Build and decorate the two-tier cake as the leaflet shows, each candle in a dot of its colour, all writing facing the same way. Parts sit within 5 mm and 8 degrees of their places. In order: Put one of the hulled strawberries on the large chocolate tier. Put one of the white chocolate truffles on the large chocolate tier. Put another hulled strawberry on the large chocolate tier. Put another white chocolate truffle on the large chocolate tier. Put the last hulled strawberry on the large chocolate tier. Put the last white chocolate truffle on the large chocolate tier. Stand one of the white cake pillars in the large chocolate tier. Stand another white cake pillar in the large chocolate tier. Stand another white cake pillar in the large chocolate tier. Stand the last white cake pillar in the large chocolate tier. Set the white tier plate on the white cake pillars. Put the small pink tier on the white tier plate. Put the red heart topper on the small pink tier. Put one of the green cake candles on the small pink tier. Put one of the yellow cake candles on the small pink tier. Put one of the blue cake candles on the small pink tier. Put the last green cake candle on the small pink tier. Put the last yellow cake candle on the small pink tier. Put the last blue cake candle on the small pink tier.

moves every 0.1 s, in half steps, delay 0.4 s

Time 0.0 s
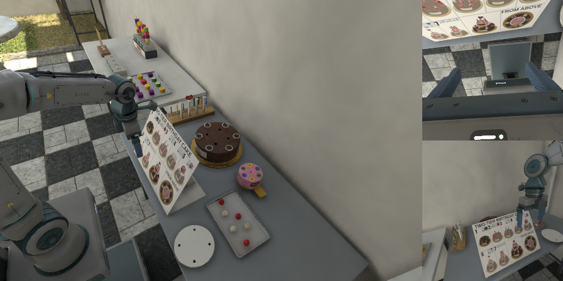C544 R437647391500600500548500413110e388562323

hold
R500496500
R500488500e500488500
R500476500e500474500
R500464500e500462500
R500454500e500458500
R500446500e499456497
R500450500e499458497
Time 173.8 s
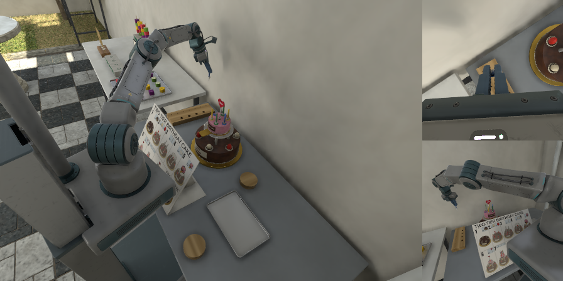C544 R507646532544590500499501400006e440589454

R508510360499562502500
R493518366498558499500
R483526378497552500500
R480532415499538502500
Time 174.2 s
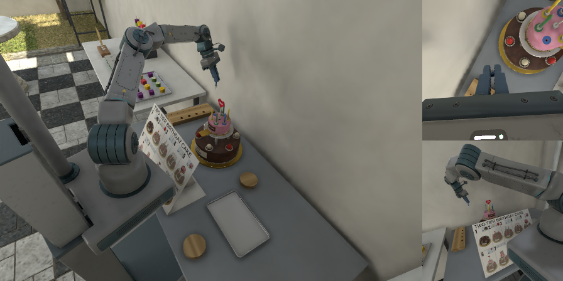C544 R516644503538590479450501414006e435580450

R485536453499524502500
R493526481
R497510495500502500500
hold
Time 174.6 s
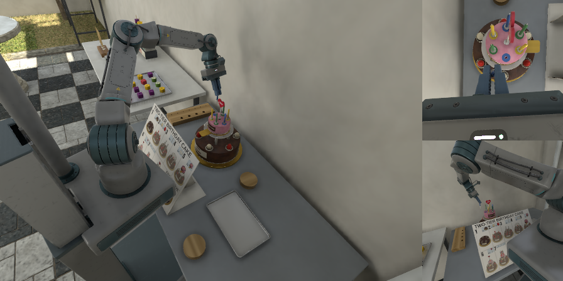C544 R515647475525590465418501443006e428574448

hold
R501502498
R504502495
R505502491
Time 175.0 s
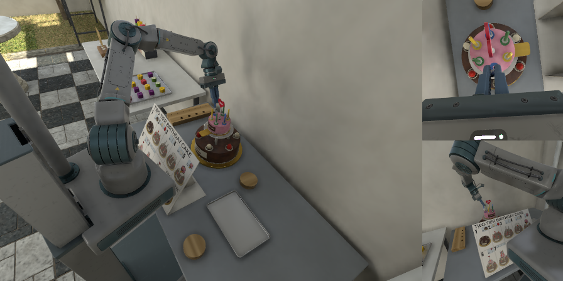C544 R513652469521590462412500452006e427575448

R503504490
R502506491
R502508494
R502508494
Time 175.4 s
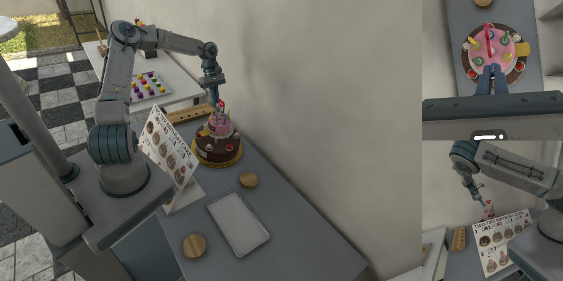C544 R513652469521590462412500452006e427575448

R502510494
R500512497
R500512500
R500512500
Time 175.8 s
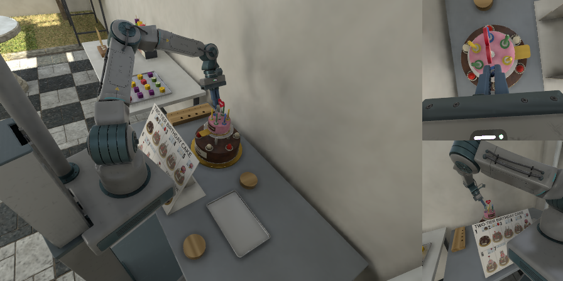C544 R514653467521590462412500452006e427575448

R500510500
R500510500
R500510500
R500512500
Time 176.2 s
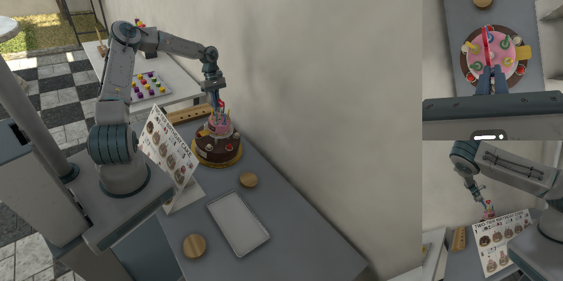C544 R514656466521590462412500452006e427576448

R500510500e498512506
hold
hold
hold
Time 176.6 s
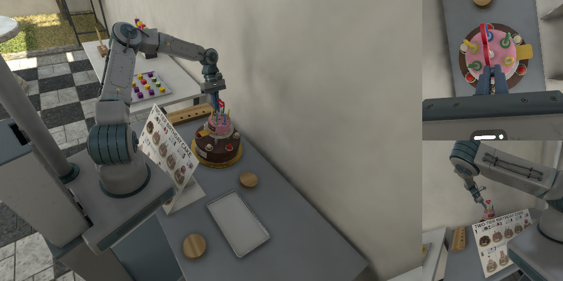C544 R514658466521590462412500452006e427577449

R500500500500500500510
R500500500500500500509
hold
hold
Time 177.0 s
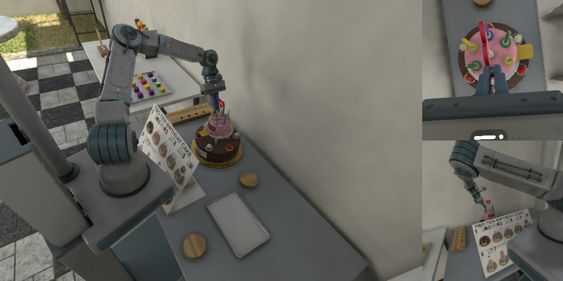C544 R514659466521590462412500452006e427578450

R500494503
R496478507
R493460512
R489448517
R488442514
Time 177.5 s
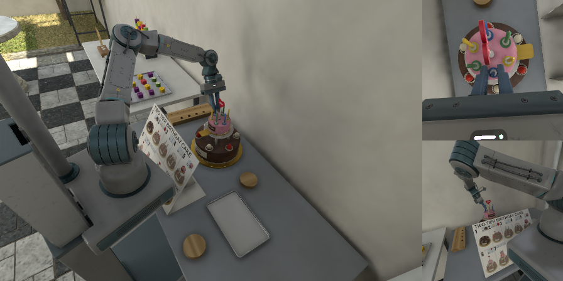C544 R514659466521590462412500452015e427578450

R485434503
R476428479
R464426446
R461430422e446438449
